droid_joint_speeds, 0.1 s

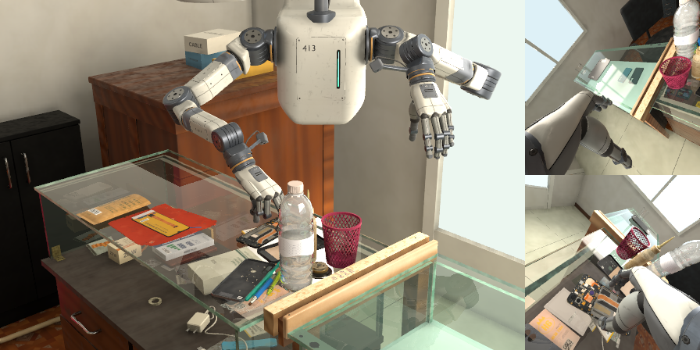R joints 49 46 -61 91 74 -51 -18, 487 -121 33, 2 2 -100, 60 80 3, 60, tips 15 9 125, 24 84 125, 6 84 125, -10 40 66, -22 39 59. L joints 59 58 -43 122 51 -100 60, 451 232 214, 0 0 -100, -97 -25 0, 96, tips 15 12 123, 21 -106 124, 4 -106 125, -13 -107 122, -28 -104 102. Torso joints 625. Camera 1953 12 738, -92 -9 -37, -9 100 -3

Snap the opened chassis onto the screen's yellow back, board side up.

[-0.04, -0.04, -0.01, -0.09, 0.01, 0.06, -0.07, 0.37, 0.000, 0.000, 0.000, 0.000, 0.000, 0.000, 0.000, 0.000, 0.000, 0.000, 0.000, 0.000, 0.000, 0.000, 0.000, 0.00, 0.00, 0.00, 0.00, 0.00, 0.00, 0.00, 0.00, 0.000, 0.000, 0.000, 0.000, 0.000, 0.000, 0.000, 0.000, 0.000, 0.000, 0.000, 0.000, 0.000, 0.000, 0.000, 0.000]
